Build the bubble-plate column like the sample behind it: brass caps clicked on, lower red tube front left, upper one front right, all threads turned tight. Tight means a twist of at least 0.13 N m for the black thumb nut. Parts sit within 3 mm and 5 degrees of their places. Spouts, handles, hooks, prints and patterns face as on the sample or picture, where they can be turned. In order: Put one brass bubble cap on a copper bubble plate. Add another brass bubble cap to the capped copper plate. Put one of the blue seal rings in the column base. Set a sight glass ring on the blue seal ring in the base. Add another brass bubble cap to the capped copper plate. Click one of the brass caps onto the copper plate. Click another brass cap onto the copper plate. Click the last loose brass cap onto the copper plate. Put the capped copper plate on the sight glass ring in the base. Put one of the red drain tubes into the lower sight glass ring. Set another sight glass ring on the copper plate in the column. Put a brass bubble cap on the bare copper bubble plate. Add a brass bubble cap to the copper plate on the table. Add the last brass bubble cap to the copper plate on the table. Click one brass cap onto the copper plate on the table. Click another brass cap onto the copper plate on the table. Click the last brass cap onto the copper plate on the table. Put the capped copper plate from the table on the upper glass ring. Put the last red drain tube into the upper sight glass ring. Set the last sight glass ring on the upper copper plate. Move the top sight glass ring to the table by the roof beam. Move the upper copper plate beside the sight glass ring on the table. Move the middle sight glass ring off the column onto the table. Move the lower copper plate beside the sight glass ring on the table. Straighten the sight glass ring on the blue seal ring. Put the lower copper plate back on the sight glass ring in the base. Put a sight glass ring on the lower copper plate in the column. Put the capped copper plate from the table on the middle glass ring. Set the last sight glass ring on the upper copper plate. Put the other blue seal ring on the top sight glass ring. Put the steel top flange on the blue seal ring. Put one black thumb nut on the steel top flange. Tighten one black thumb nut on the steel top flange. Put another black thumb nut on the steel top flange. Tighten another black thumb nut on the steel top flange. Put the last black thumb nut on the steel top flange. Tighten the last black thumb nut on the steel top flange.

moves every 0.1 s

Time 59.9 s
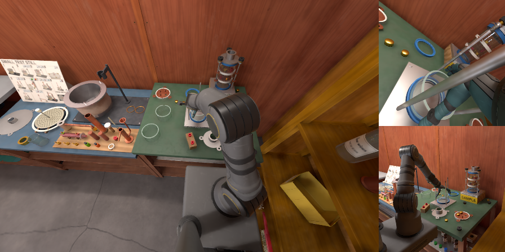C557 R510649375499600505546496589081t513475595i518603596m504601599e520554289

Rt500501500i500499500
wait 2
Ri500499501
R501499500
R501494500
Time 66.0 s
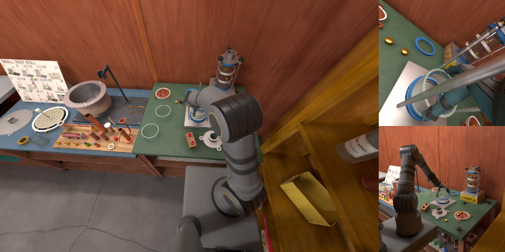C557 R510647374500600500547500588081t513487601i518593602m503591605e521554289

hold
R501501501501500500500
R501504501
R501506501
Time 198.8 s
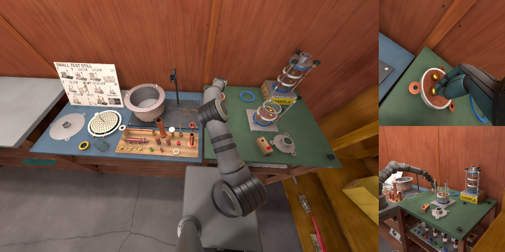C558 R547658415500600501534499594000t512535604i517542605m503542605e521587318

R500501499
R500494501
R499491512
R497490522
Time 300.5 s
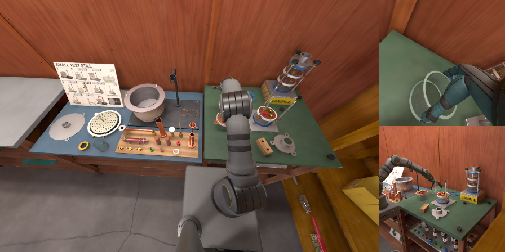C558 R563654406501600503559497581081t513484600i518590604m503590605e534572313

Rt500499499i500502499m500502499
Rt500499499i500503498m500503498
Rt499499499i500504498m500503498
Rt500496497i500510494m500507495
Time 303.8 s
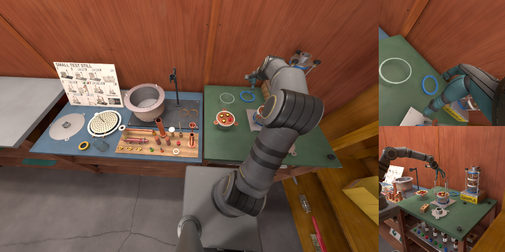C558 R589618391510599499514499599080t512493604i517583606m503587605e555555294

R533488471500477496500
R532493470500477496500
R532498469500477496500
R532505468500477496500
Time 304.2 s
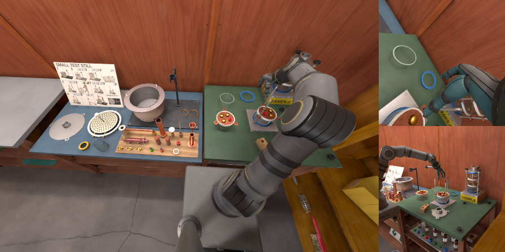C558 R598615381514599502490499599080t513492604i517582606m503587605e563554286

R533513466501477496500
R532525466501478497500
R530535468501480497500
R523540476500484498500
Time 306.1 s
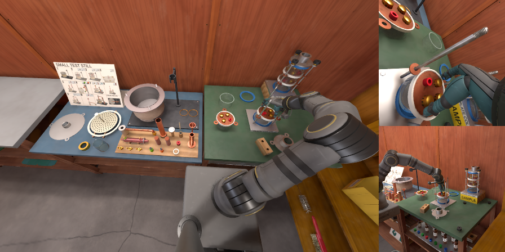C558 R614640365515598510454498589080t512492604i517583606m503587605e580561281

R500509500
hold
hold
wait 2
R500501500t500508501i501500499m500495500
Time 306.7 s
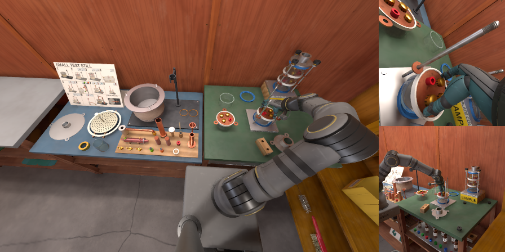C558 R614642365515598510454498589080t512492604i517583606m503587605e581562281

R500502500
R500503500i500500499m500495500
Rt500499500i500506498m500495500
R500502501t500499500m500495500
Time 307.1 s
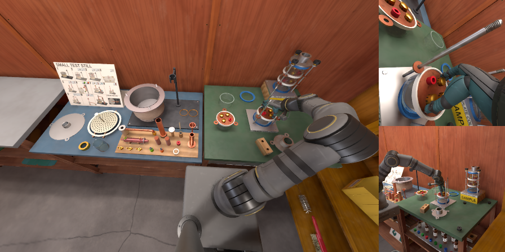C558 R614643365515598510454498589072t512497604i518581607m504581605e581562281

Rt500502500m500501500
Rt500508501i500501500m500501500
Rt500514501i500497501m500498500
Rt501519501i500493502m500494500
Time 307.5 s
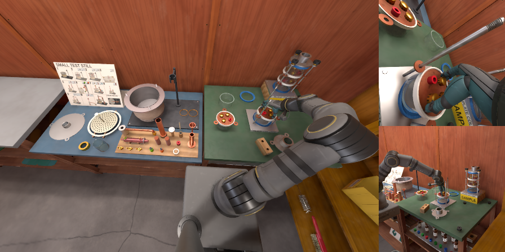C558 R614643365515598510454498589071t512498605i518583606m503581605e581563281

Rm500493500
Ri500493501m500493500
hold
Rt500517500i499494501
Rm501493500
R500498501
R500495501
R500493501
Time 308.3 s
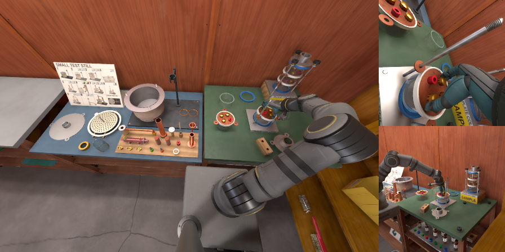C558 R614643365515598510454498589068t513500605i518581607m503581605e581562281

R499491501t499516501
R499491500
hold
Rt499517500
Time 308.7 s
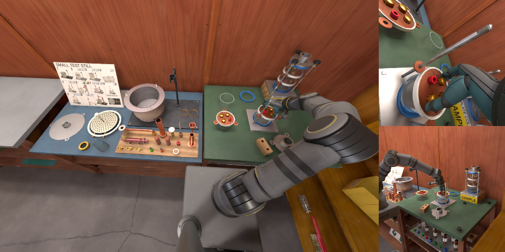C558 R614641365515598510454498589068t513500605i518580607m503581605e580561281

hold
R500500500
Rt498516500
hold
hold
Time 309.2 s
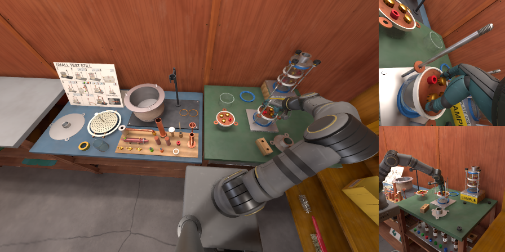C558 R614641365515598510454498589068t513500605i518580607m503581606e580562281

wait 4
Rm501492500
hold
hold
hold
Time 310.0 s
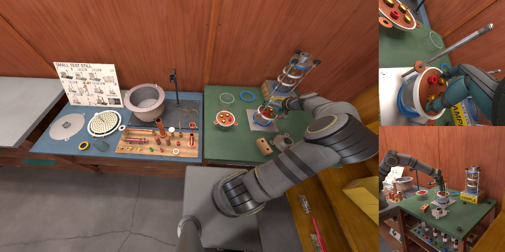C558 R614641365515598510454498589068t513500605i518580607m503581606e580562281

hold
Rt498516500
hold
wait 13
R499497500
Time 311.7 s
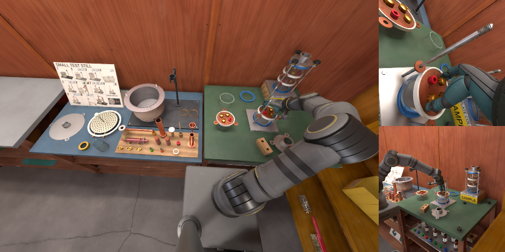C558 R614641365515598510454498589068t513500605i518580607m503581606e580562281

R499495500500500498500
R498492500501500496500
R498489500501500494500
R497488500502500494500i499495501
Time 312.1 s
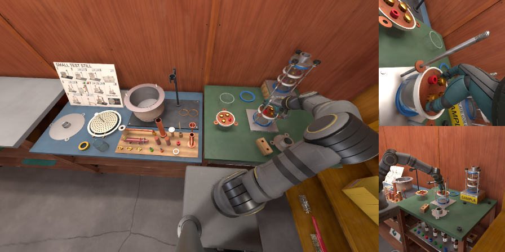C558 R614639365520597511454499589068t512500605i518580607m503581606e579560280

R498485500501500495500
R498483500501500497500
R499480500
R499479500
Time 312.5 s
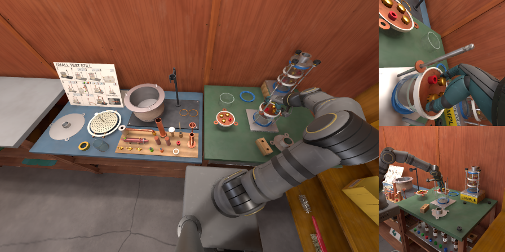C558 R613633365523597512455500589068t512500605i518581607m503581606e575557279

R499478500
R499478500
R499478500
R500478500
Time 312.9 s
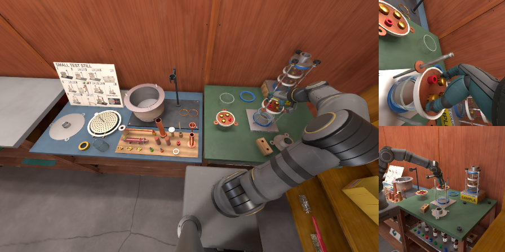C558 R613626365523597512454500589068t512500605i518581607m503581606e573555278

R500479500
R500479500
R500478500
R499478500
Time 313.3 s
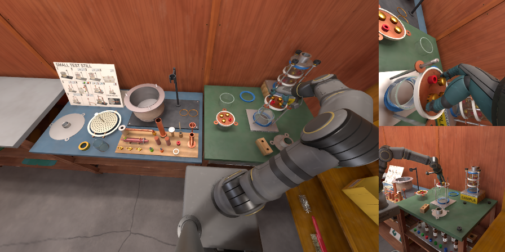C558 R613620365523597512454500589068t512501605i518581607m503582606e571554277

R499478500
R499478500
R500478500m502491499
R500478501
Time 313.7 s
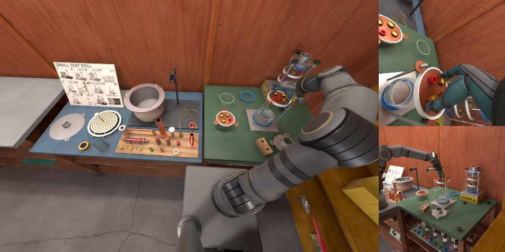C558 R613612365523597512454500589068t512501605i518581607m504582606e569553277

R500478500
R500477500m501491500
R499475500t499516500
R499472500
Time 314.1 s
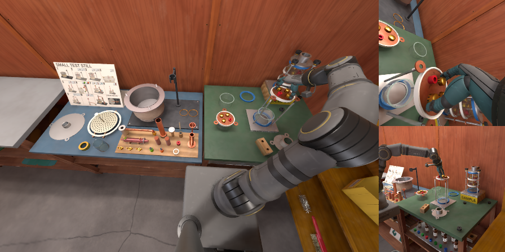C558 R613605365523597512454500589068t512501605i518581607m504582606e568552277

R500475500t500515500
R500480500
R500488500
hold
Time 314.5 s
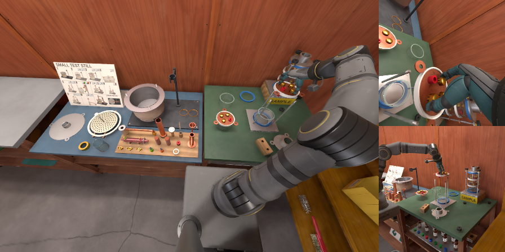C558 R613598365523597512454500589068t512501605i518581607m504582606e568552277

hold
hold
hold
Ri498494501
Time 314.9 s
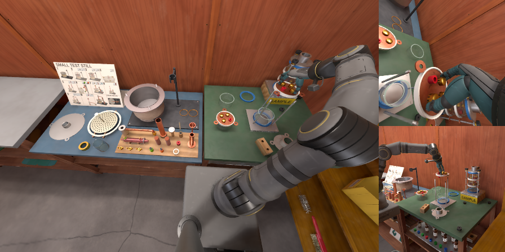C558 R613598365523597512454500589068t512501605i518581607m504582606e568552277

hold
R498498501t500515501
R492495505
R484495510500501500500
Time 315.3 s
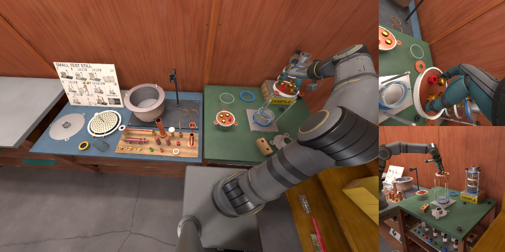C558 R612597366523597512454500589068t512501605i518580607m504582606e567552277

R472500518500502499500t501516500i499495501
R464509524
R456517531500502500500
R454523533t499515500
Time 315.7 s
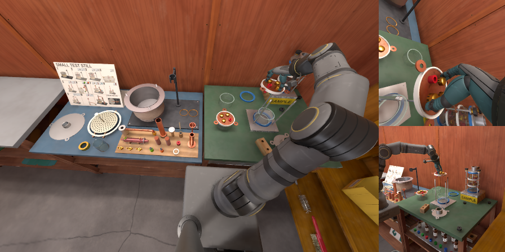C558 R600601375524597511457501590068t514501605i518581607m504582606e564551279

R454527535
R455530534
R456532534501499500500
R457533534
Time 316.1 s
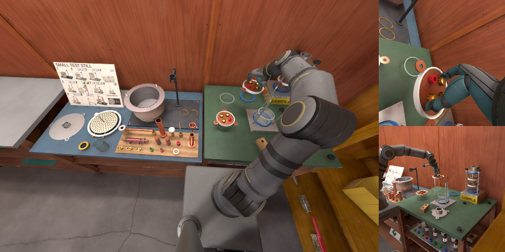C557 R582611387523597511456500590068t514501605i518581607m504582606e561552285

R458535533501498500500
R460536532t498515500
R463538529
R467537525500499500500
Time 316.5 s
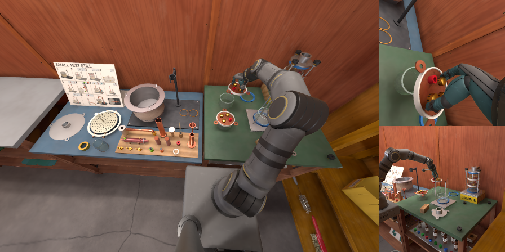C557 R568625398523597512455500589068t513501605i518581607m504582606e560557295

R474534519
R482529513
R490522507
R496515503
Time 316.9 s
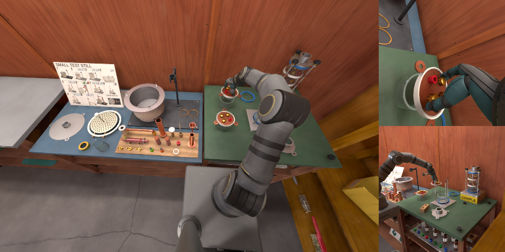C557 R562635403523597511454501589068t513501605i518581607m504582606e559562302

hold
Rt499515500
R500498499
hold
